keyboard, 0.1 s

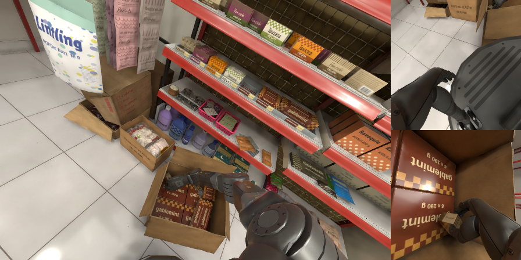R 169 897 354, -16 87 47, -78 18 -60, 24, tips 15 30 124, 23 69 125, 6 68 125, -10 41 57, -22 41 52. L -60 743 -224, 34 93 -16, 44 -31 -85, 96, tips 15 12 123, 21 -106 124, 4 -106 125, -13 -107 122, -28 -104 102. Base. Head -48 29. Camera 1048, 26 70 67, 94 -34 0

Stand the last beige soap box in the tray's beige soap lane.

R> r5 x15 ring 0 1 -1
